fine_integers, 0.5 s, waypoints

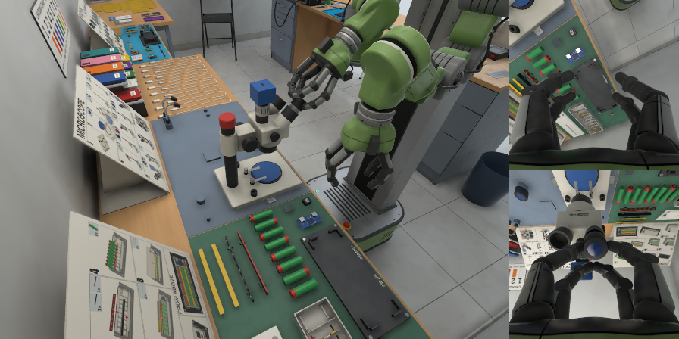R 540 125 286, 74 0 -68, 1 100 1, 29, tips 18 -20 146, 18 25 146, -18 3 146, -18 -6 145. L 527 344 200, -1 0 -100, -86 50 1, 59, tips 18 38 147, 18 -37 147, -18 -38 147, -18 38 147. Base. Camera 892 616 614, -31 -65 -70, -90 43 0
54023,12524,28577,135,23141,75,2885,1815,-2019,14601,1842,2467,14603,-1842,305,14557,-1842,-629,14544,52682,34365,19980,15657,-27206,-87,5918,1823,3800,14652,1842,-3719,14702,-1842,-3772,14683,-1842,3791,14693,0,0,0

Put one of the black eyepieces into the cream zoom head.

54816,12488,27836,138,23137,89,1421,1826,622,13365,1842,-1521,12598,-1842,-3219,11990,-1842,2886,12037,52683,34374,19987,15655,-27204,-87,5894,1823,3751,14651,1842,-3754,14705,-1842,-3756,14692,-1842,3834,14703,3,3,2
